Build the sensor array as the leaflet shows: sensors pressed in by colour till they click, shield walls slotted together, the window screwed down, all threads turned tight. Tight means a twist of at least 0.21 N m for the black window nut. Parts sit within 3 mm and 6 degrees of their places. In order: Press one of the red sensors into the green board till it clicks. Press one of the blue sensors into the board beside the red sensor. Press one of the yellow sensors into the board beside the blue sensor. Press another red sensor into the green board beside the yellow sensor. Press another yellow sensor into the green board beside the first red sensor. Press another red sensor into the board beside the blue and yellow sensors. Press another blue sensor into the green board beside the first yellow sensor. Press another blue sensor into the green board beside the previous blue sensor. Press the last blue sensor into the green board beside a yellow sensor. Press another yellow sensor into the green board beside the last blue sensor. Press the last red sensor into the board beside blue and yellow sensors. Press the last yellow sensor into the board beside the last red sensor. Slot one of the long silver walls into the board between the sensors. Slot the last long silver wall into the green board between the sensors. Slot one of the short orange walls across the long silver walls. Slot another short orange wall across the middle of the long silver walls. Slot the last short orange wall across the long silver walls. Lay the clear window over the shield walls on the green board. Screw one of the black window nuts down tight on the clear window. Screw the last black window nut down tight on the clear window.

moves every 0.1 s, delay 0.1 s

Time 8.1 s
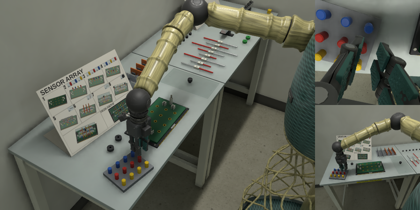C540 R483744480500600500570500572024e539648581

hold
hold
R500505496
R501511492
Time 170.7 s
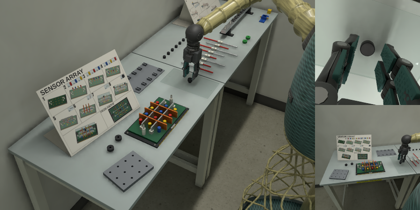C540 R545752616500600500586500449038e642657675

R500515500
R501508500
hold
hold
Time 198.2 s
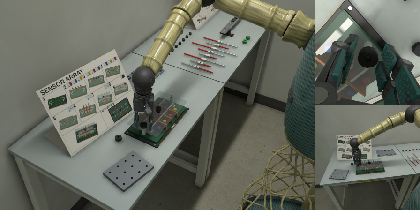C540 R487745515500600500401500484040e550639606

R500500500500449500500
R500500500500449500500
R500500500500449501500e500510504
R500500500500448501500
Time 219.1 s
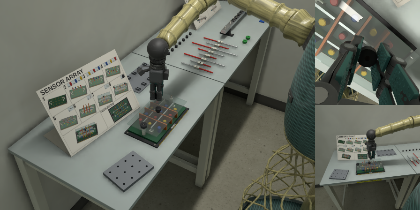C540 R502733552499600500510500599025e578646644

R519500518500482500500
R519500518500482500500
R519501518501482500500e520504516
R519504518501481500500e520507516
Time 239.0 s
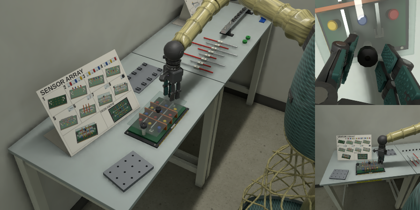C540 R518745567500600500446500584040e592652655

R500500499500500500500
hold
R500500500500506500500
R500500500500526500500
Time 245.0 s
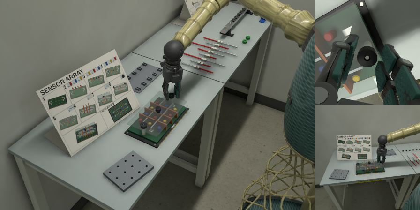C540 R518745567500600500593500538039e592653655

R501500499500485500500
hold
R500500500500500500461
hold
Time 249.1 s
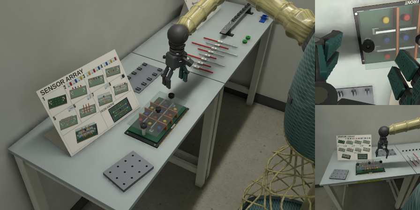C540 R523721564499600500418500442094e597644657

R518479488500500499500
R512488493
R505495497
hold
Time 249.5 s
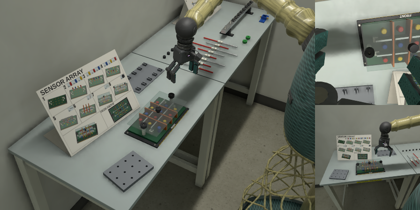C540 R529715560500600500418500442112e598641657

R500499499
hold
hold
hold
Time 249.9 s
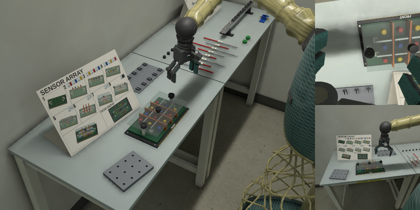C540 R529715560500600500418500442112e598640657

hold
hold
hold
hold
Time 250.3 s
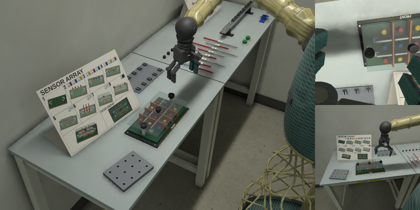C540 R529715560500600500418500442112e598641657

hold
hold
hold
hold
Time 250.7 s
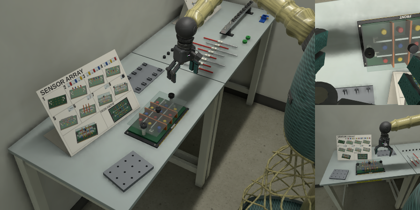C540 R529715560500600500418500442112e598641657

done
